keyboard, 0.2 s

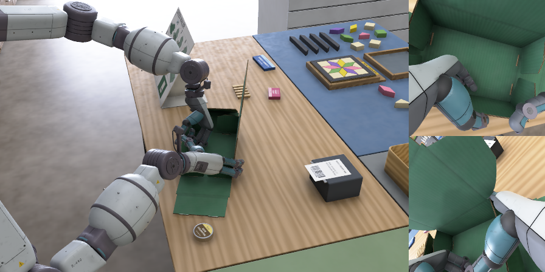R -6 865 1150, 11 32 94, 90 38 -24, 119, tips 21 -42 132, 30 158 133, 6 158 134. L -89 895 1217, -52 59 -62, -60 -77 -23, 38, tips 22 -17 153, 22 -96 154, 9 -54 93. Base. Camera 941, -2 58 82, 100 4 0

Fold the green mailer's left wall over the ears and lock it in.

R> a4 f5 s3 k2 e1 l3 L> d1 r1 s1 q4 j2 z20
